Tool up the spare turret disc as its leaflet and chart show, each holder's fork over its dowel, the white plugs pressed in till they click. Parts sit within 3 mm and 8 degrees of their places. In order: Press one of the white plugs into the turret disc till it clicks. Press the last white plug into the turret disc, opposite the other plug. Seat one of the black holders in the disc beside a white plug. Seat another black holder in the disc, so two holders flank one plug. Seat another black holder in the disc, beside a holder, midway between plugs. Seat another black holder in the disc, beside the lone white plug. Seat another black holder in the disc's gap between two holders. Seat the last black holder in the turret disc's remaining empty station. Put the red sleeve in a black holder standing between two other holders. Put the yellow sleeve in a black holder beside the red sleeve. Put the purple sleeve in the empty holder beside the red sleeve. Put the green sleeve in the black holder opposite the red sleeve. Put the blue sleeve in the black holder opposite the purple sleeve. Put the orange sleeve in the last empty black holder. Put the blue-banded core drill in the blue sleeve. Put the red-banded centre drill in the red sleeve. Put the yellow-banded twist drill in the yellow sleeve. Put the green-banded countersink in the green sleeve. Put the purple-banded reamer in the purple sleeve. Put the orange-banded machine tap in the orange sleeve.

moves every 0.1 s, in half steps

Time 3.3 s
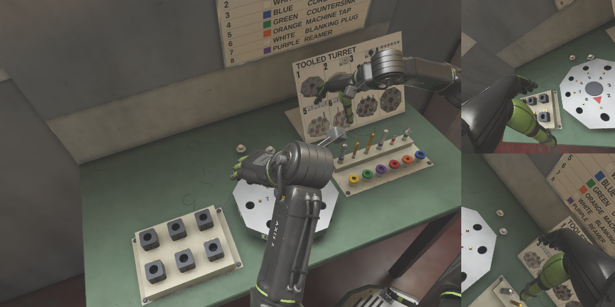C552 R556667421500600500436500577096t515488623i521606624m504606625r487607622l472604602e640652417 L502646344501600501564500423096t515512623i521394624m504394625r487393622l472396602e502643266

R504498498 L504498498
hold
Li501500500r500511501l500502501
Li502500500m501500500r500542494l502524507
Lm502500500r502564467l506554496
R503498501 Li502500500r503552448l507562468
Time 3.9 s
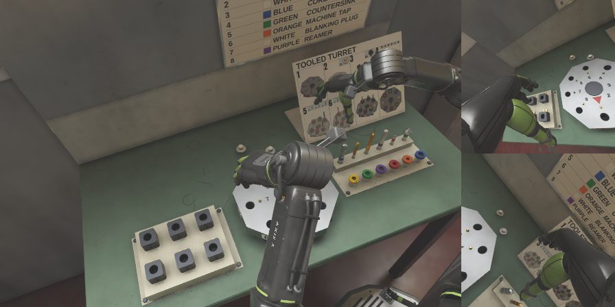C552 R556667421500600500436500577096t515488623i521606624m504606625r487607622l472604602e640652417 L502646344501600501564500423096t515512623i523395624m505394625r488436615l474421609e502643266

Lr502524454l504539454
Lr501504475l502512462
hold
Lr500500498
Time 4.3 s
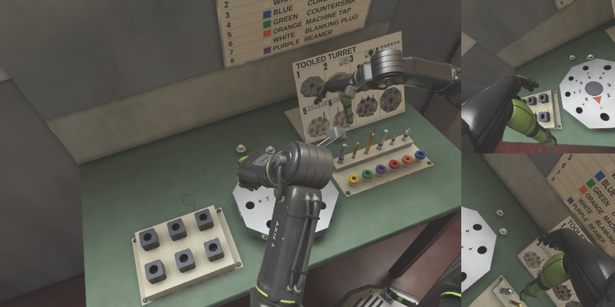C552 R556667421500600500436500577096t515488623i521606624m504606625r487607622l472604602e640652417 L502646344501600501564500423096t515512623i524395624m506394625r490460568l479461562e502643266

Lr500500498l500500498
Ri501500500r500489501l500498501
Ri502500500m501500500r500458494l502476507
Rm502500500r502436467l506446496
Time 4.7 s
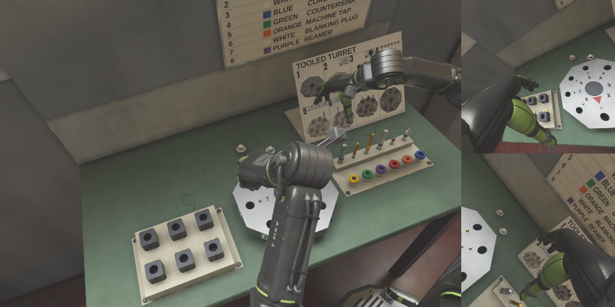C552 R556667421500600500436500577096t515488623i522605624m504606625r487579621l473590608e640652417 L502646344501600501564500423096t515512623i524395624m506394625r490460566l478461560e502643266

Rm502500500r503448447l507438468
Ri501500500r502475456l504461454
Rl502488462
hold
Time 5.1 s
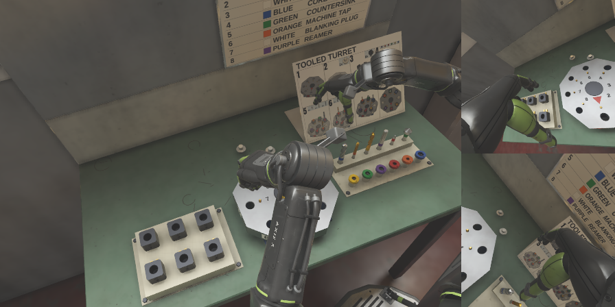C552 R556667421500600500436500577096t515488623i524605624m506606625r490539571l478539563e640652417 L502646344501600501564500423096t515512623i524395624m506394625r490460566l478461560e502643266

Rr500501495l501500494
R504492498r500500498l500500498 L503492501
R504478498r500500498e500482500 L503478501e499482503
R502462499r500500498e500464500 L504462498e500464500
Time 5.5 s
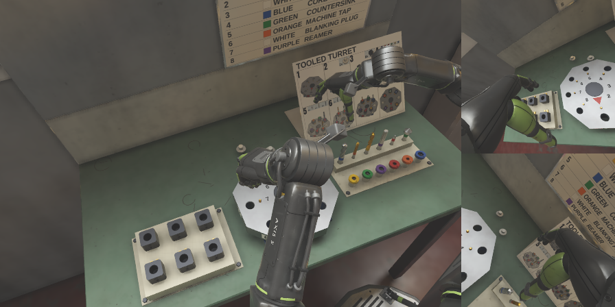C552 R556664421500600500436500577096t515488623i524605624m506606625r490539568l478539560e640650417 L502643344501600501564500423096t515512623i524395624m506394625r490460566l478461560e502641266

R503450501r500500498e497454499 L504450498e501454502
R504448500e497456499 L504448498e501454506
R504450498r500501499e497456499 L504450500e500456504
R504458498e500460500 L504458500e499458503
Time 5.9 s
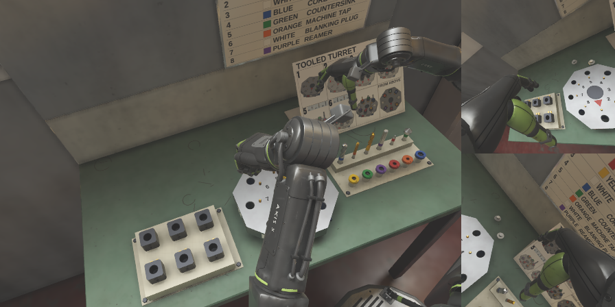C552 R556653421500600500436500577096t515488623i524605624m506606625r490540566l478539560e640640417 L502632344501600501564500423096t515512623i524395624m506394625r490460566l478461560e503631267

R504472498e501466502 L504470500e498464496
R504486500 L502486499
L502496499
hold
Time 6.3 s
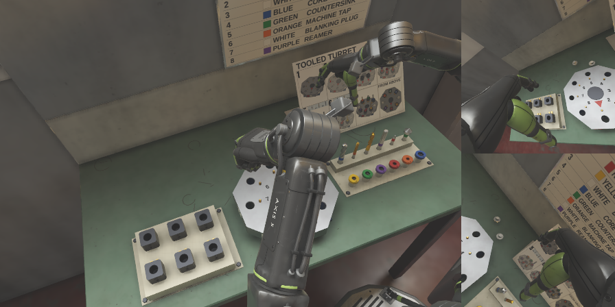C552 R556651422500600500436500577096t515488623i524605624m506606625r490540566l478539560e640636418 L502630344501600500564500424096t515512623i524395624m506394625r490460566l478461560e502627266

hold
hold
R502498499
B501506494
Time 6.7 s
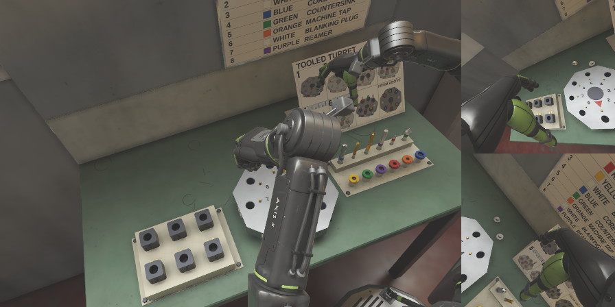C552 R556651421500600500436500577096t515488623i524605624m506606625r490540566l478539560e640636417 L502629344501600501564500423096t515512623i524395624m506394625r490460566l478461560e502627266

B503517485
B505528475
B507537466
B509545459
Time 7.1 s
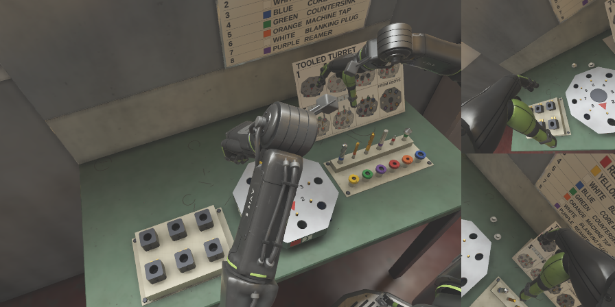C552 R555651421500600500443500582096t515488623i524605624m506606625r490540566l478539560e638636411 L495629349501600500557500418096t515512623i524395624m506394625r490460566l478461560e490627269

B510551454
B510553452
B510553452
B510550454
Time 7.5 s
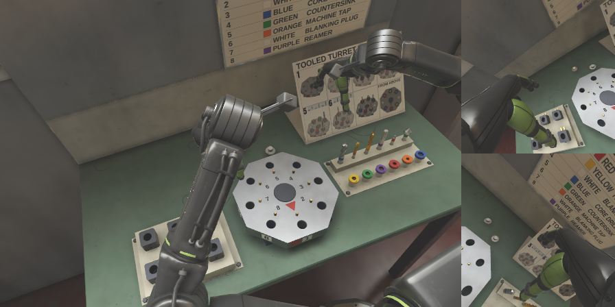C552 R551651419500600500455500590096t515488623i524605624m506606625r490540566l478539560e634636397 L481630356501600500545500411096t515512623i524395624m506394625r490460566l478461560e467627279

B509544459
B507537466
B505528475
B503516485
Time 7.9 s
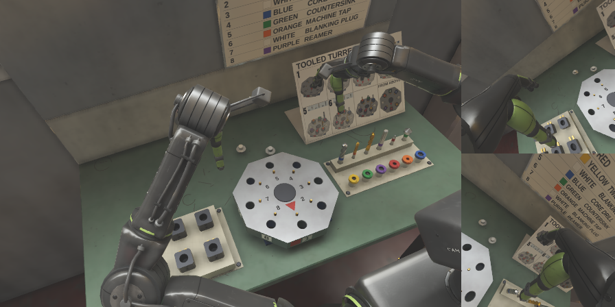C552 R549651419500600500464500593096t515488623i524605624m506606625r490540566l478539560e630636388 L473630363501600500536500407096t515512623i524395624m506394625r490460566l478461560e450626289

hold
hold
hold
hold
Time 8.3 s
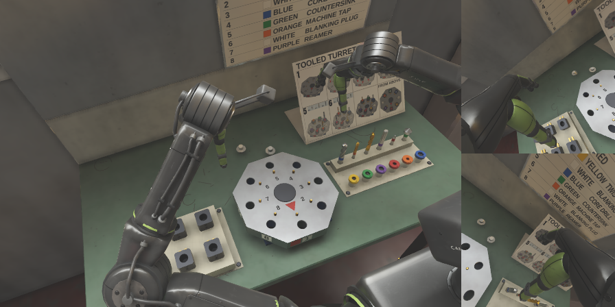C552 R552651419499600500465500593096t515488623i524605624m506606625r490540566l478539560e629636387 L475629363500600500536500407096t515512623i524395624m506394625r490460566l478461560e449626290

hold
hold
hold
hold
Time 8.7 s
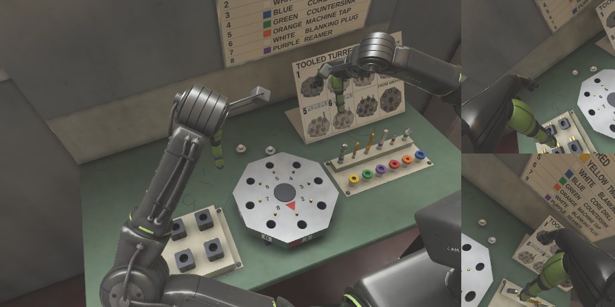C552 R550651418500600500464500593096t515488623i524605624m506606625r490540566l478539560e629636387 L473630363501600500536500407096t515512623i524395624m506394625r490460566l478461560e449627289

hold
hold
R514502496t500508501i500489501m500492500 L503506507t500492501i500511501m500508500
R525508493t500512501i500485501m500488500 L503516516t500488501i500515501m500512500
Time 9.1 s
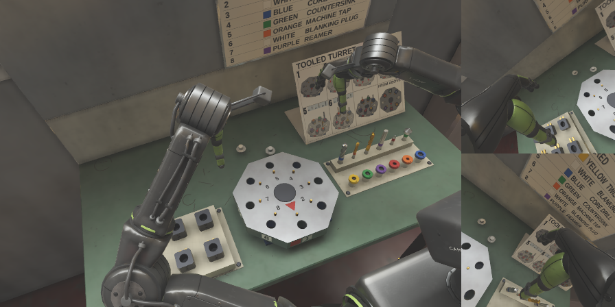C552 R552651418500600500464500593094t515492624i524599626m506602625r490540566l478539560e630636387 L474631364501600500536500407093t515508624i524401626m506398625r490460566l478461560e449627289

R547520491t500512501i500486500m500488500 L507534534t500488501i500513500m500512500
R567532488t500512500i500489500m500488500 L513550551t500488500i500511500m500512500
R586540486t500513500i500488500m500488500 L517564565t500487500i500512500m500512500
R598544483t500513500i500494500m500488500 L516572572t500487500i500513500m500512500
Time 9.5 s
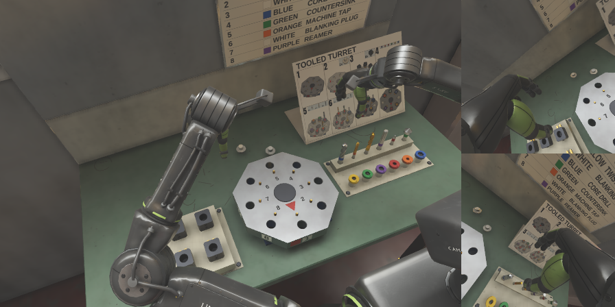C552 R567659416500600500465500594062t515508624i524583625m506586625r490540566l478539560e644641386 L476643377501600500536500407061t515492624i524417626m506414625r490460566l478461560e450631295

R600548482t500505500i500495500m500490500 L514576573t500488500i500512500m500512500
R600548482t500504500i500497500m500495500 L513576571t500489500i500505500m500512500
R597546481t500503500m500497500 L511576572t500492500i500505500m500505500e517522545
R597546481t500509499i500496499m500496499r500500499l501500499 L512578574t500498500m500505500
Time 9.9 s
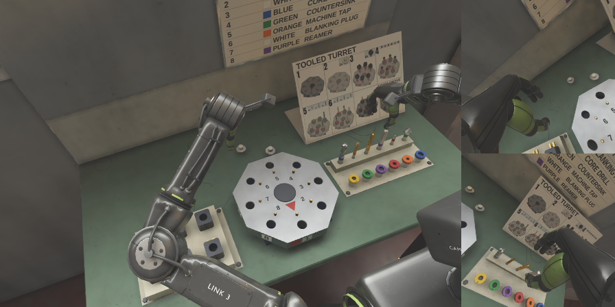C552 R589670413500600500465500593050t515514624i524579625m506579625r490540566l478539560e666649377 L478661394501600500536499407039t515480624i524426625m506425625r490460566l478461560e452636305

R595546482t500502500i500499500m500499500r500499500l501500500 L512576574t500501500i500501500m501500500
R589542483t500509499i500495500m500495499r500500499l500500499 L512576574t500494499i500504499m500505499r500499499l501500499
R573534486t500497500i500501500m500501500r500500501l500500501 L511578575503502501500t500498500i500501500m500501500r500499500l501500500
R554526488i500501500 L511576575t500493499i499504499m500504499r500500499l500500499
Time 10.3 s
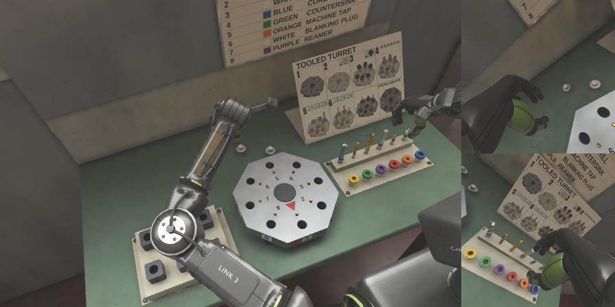C552 R607679410499600500465500594043t515519624i524576625m506576625r490540566l479539560e684652362 L481678411500600500535500406033t515477624i524429625m506428625r490460566l479461560e458643317

R535516490 L508576574t500501500i500498500m500499500r500500501l500500501
R522508494 L508578574l500501500e547532558
L511576575l501500500e556532558
Rl500500499 L511576575e565534558
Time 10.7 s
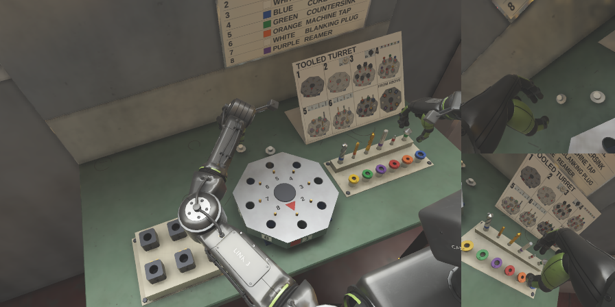C552 R611681409500600500465500593048t515515624i524578625m506578625r490540566l479539560e689651356 L483696428500600500535499406035t515478624i524428625m506428625r490460566l479461560e468651329

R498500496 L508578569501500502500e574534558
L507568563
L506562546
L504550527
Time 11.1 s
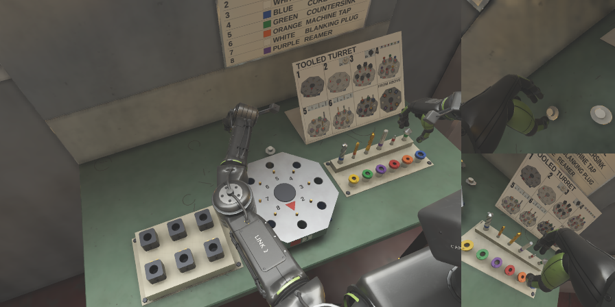C552 R611681409500600500465500594048t515515624i524578625m506578625r490540566l478539559e689652356 L485711440500600499535499406035t515478624i524428625m506428625r490460566l479461559e484658340

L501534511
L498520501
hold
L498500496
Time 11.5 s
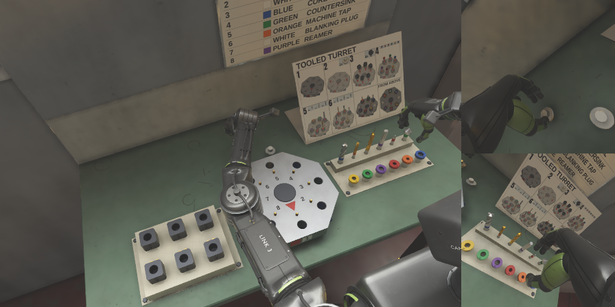C552 R611681409500600500465500594048t515515624i524578625m506578625r490540566l478539559e689652356 L485716441499600500535500406035t515478624i524428625m506428625r490460566l479461559e488661342

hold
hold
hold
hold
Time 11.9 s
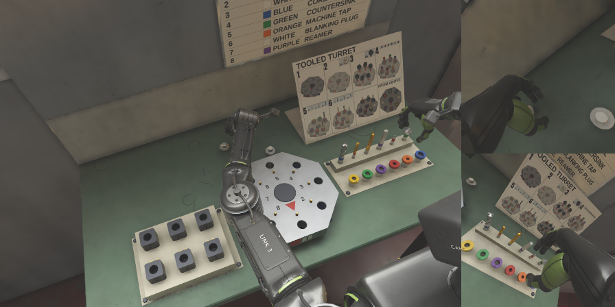C552 R611681409500600500465500594048t515515624i524578625m506578625r490540566l478539559e689652356 L485716441499600500535500406035t515478624i524428625m506428625r490460566l479461559e488661342

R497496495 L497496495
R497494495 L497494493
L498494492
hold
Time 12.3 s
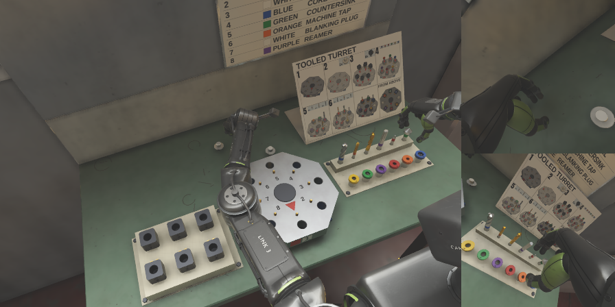C552 R611681409500600500465500594048t515515624i524578625m506578625r490540566l478539559e689652356 L485715441499600500535500406035t515478624i524428625m506428625r490460566l479461559e487661341

hold
L493498494
L484498490
R498498496 L472498482
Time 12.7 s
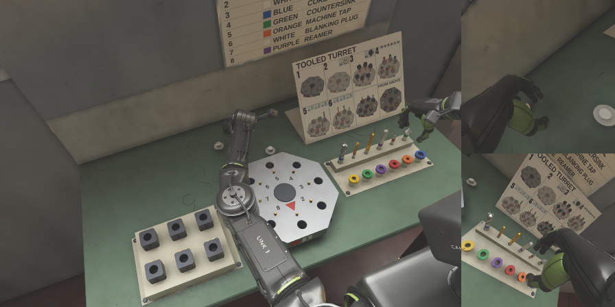C552 R611681409500600500465500594048t515515624i524578625m506578625r490540566l478539559e689652356 L483715440499600500535500406035t515478624i524428625m506428625r490460566l479461559e486661340

L464500479
L464500479
L469498481
L478498486
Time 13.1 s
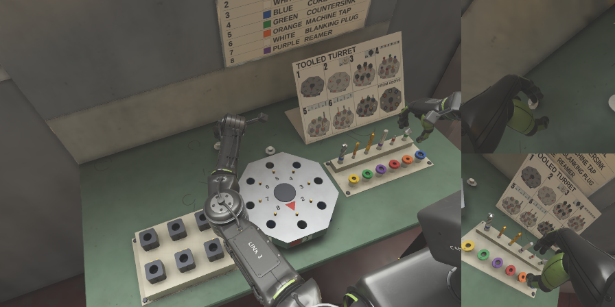C552 R611681409500600500465500593048t515515624i524578625m506578625r490540566l478539559e689652356 L475716436499600500535500406035t515478624i524428625m506428625r490460566l479461559e480661337

L487498491
hold
L498498496
hold
hold
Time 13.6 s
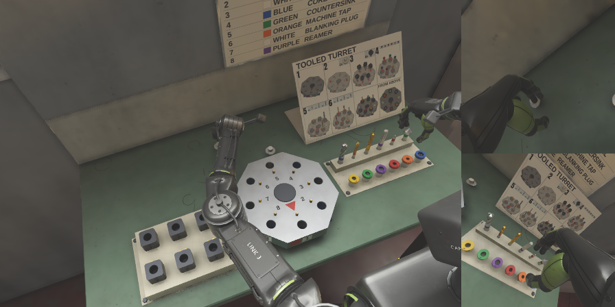C552 R611681409500600500465500594048t515515624i524578625m506578625r490540566l478539559e689652356 L474716436499600500535500406035t515478624i524428625m506428625r490460566l479461559e479662336

L492498502
L485498509
L481498516
L477496517
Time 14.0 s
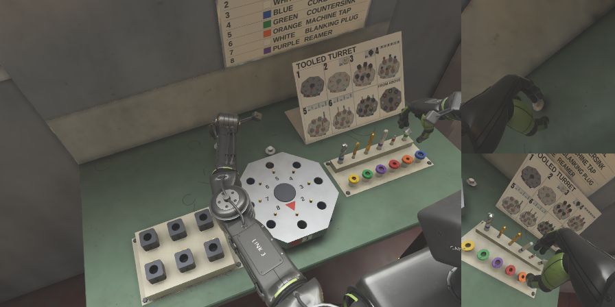C552 R611681409500600500465500594048t515515624i524578625m506578625r490540566l478539559e689652356 L471716439500600500535500406035t515478624i524428625m506428625r490460566l479461559e483661339

L477494517
L485496509e587484539
L493498499e559488523
Le521496508
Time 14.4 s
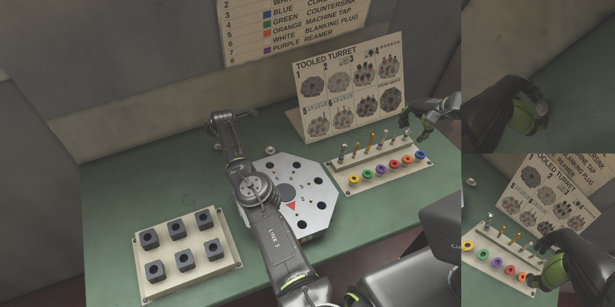C552 R611681409500600500465500594048t515515624i524578625m506578625r490540566l478539559e689652356 L468716441500600499535500406035t515478624i524428625m506428625r490460566l479461559e498659346

L497498493
hold
hold
hold
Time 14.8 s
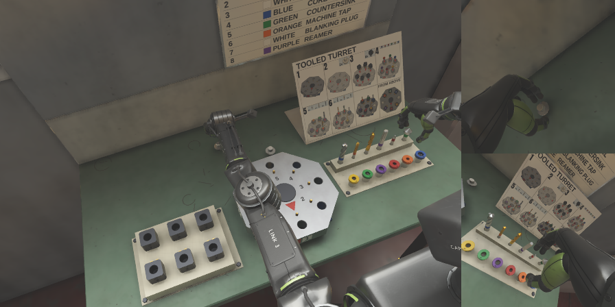C552 R611681409500600500465500593048t515515624i524578625m506578625r490540566l478539559e689652356 L468716441499600500535500406035t515478624i524428625m506428625r490460566l479461559e498659346

Le511496504
hold
L503496492 B501500500
hold
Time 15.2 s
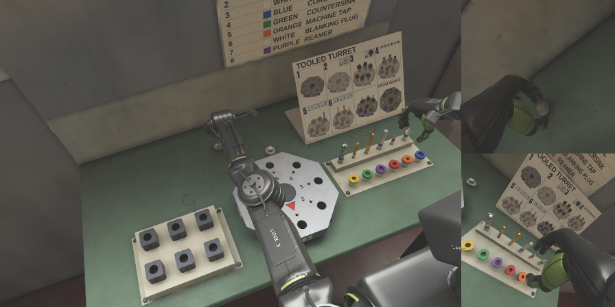C552 R611681409500600500465500594048t515515624i524578625m506578625r490540566l478539559e689652357 L468716441499600500535500406035t515478624i524428625m506428625r490460566l479461559e500658347

hold
hold
hold
B501500500
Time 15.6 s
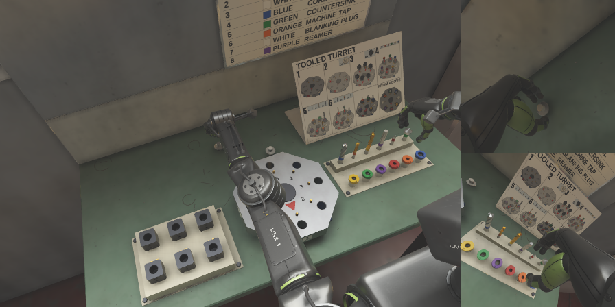C552 R611681409500600500465500594048t515515624i524578625m506578625r490540566l478539559e689652357 L468716441499600500535500406035t515478624i524428625m506428625r490460566l479461559e500658347

B507500500
B518500500
B525500500
B524500500
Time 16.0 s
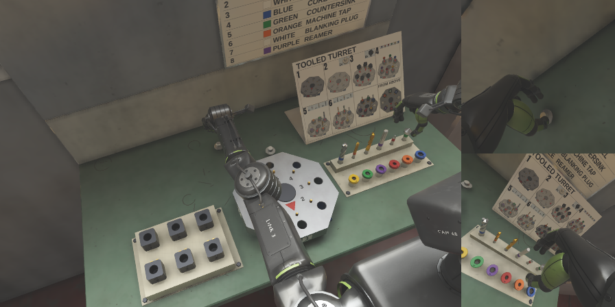C552 R608681416500600500465500594048t515515624i524578625m506578625r490540566l478539559e686652363 L466716448499600500535500406035t515478624i524428625m506428625r490460566l479461559e498658353

B515500500
hold
hold
hold
